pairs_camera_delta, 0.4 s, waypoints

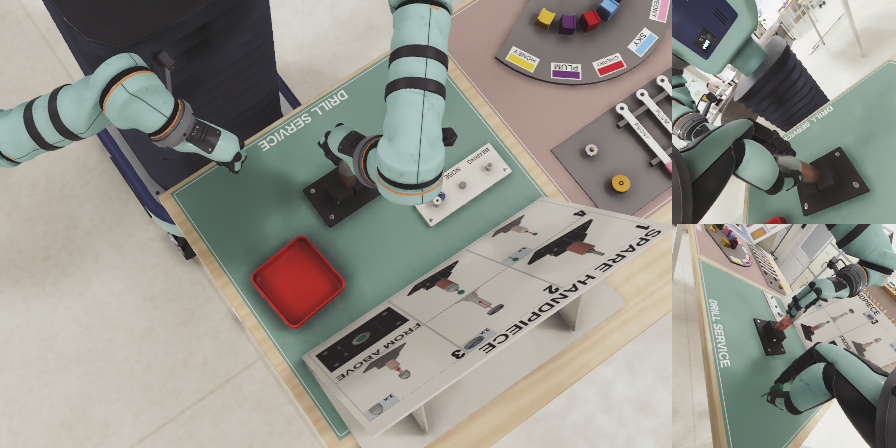R -150 -84 1237, 4 31 95, 93 33 -15, 2, tips 13 28 104, 13 48 105, 6 38 53. L 18 -83 1212, -1 30 95, 76 62 -19, 16, tips 13 -24 104, 20 -51 105, 5 -54 105. Base. Camera 1234, 1 -30 -95

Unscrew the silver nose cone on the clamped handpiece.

R: position x=+1 y=-1 z=+0 grip=-2 thumb thumb_x=+1 thumb_y=+8 thumb_z=-2 index index_x=+1 index_y=-8 index_z=-3 | L: position x=-1 y=-1 z=+0 rotation rx=+0.1 ry=-10.6 rz=-34.6 grip=-16 thumb thumb_x=+3 thumb_y=-29 thumb_z=-12 index index_x=-3 index_y=+15 index_z=-6 middle middle_x=+0 middle_y=+15 middle_z=-7
